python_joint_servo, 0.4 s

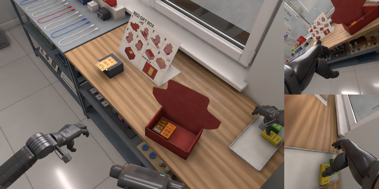R joints 107 86 -101 77 96 -53 -25, 480 -613 122, 3 -17 -99, 98 20 0, 96, tips 15 -12 123, 21 106 124, 4 106 125, -13 107 121, -27 101 104. L joints 71 80 -56 130 83 -54 14, 417 234 171, 14 -11 -98, -78 60 -18, 65, tips 15 -7 124, 21 -86 126, 4 -86 125, -13 -87 122, -28 -90 109. Torso joints 232. Base. Camera -97 -5 1115, 62 -4 -78, -7 -100 -1
right.servo_j([1.864, 1.505, -1.754, 1.352, 1.678, -0.930, -0.441])
right.gripper.move(0.096)
right.move_thumb(0.015, -0.012, 0.123)
right.move_index(0.021, 0.106, 0.124)
right.move_middle(0.004, 0.106, 0.125)
right.move_ring(-0.013, 0.107, 0.121)
right.move_little(-0.027, 0.101, 0.104)
left.servo_j([1.242, 1.399, -0.972, 2.275, 1.449, -0.947, 0.245])
left.gripper.move(0.065)
left.move_thumb(0.015, -0.007, 0.124)
left.move_index(0.021, -0.086, 0.126)
left.move_middle(0.004, -0.086, 0.125)
left.move_ring(-0.013, -0.087, 0.122)
left.move_little(-0.028, -0.090, 0.109)
torso.move(0.232)
base.move(0.000, 0.000, 0.000)

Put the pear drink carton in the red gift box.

right.servo_j([1.809, 1.433, -1.822, 0.950, 2.178, -1.058, -1.238])
right.move_index(0.021, 0.106, 0.125)
right.move_middle(0.004, 0.105, 0.125)
right.move_ring(-0.013, 0.106, 0.122)
right.move_little(-0.028, 0.104, 0.103)
left.servo_j([1.236, 1.398, -0.976, 2.274, 1.444, -0.942, 0.245])
torso.move(0.234)
